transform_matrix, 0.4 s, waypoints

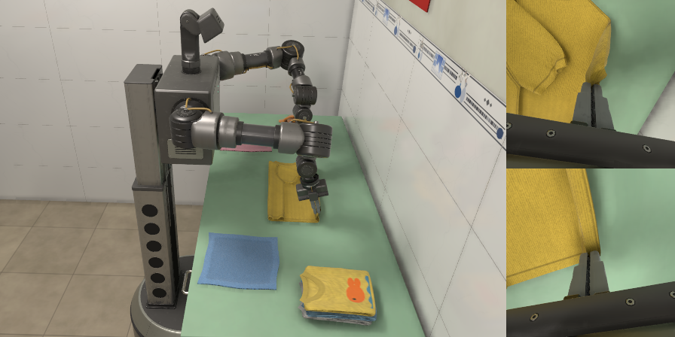R 520 -109 829, 28 0 -96, 96 0 28, 2. L 516 191 889, 24 0 -97, 97 0 24, 2. Base. Camera 261 -1444 1838, 1 85 -53, 100 1 3
right matrix: -0.002 0.960 0.280 0.520 1.000 0.001 0.004 -0.109 0.003 0.280 -0.960 0.829; gripper: 0.002
left matrix: -0.002 0.972 0.236 0.516 1.000 0.002 -0.001 0.191 -0.001 0.236 -0.972 0.889; gripper: 0.002
base: 0.000 0.000 0.000

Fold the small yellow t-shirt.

right matrix: -0.001 0.930 0.366 0.504 1.000 0.000 0.004 -0.109 0.004 0.366 -0.930 0.826; gripper: 0.001
left matrix: -0.001 0.953 0.303 0.473 1.000 0.001 -0.001 0.191 -0.001 0.303 -0.953 0.874
